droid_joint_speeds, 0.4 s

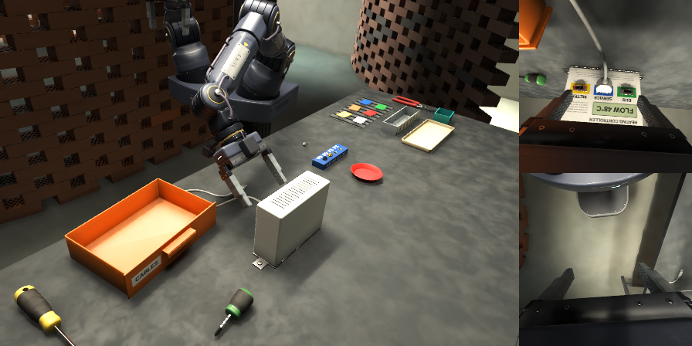R joints -57 24 -18 82 -8 88 40, 377 3 309, 0 0 -100, 0 100 0, 110. L joints 4 59 -14 52 -62 60 96, 665 486 93, 15 73 -67, -98 20 0, 110. Torso joints 483. Camera 1270 769 566, -75 -37 -54, -48 88 6

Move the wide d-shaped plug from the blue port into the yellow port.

[0.00, 0.00, 0.00, 0.00, 0.00, 0.00, 0.00, 0.00, 0.07, 0.17, -0.07, -0.09, -0.06, -0.12, 0.10, 0.50, 0.000]
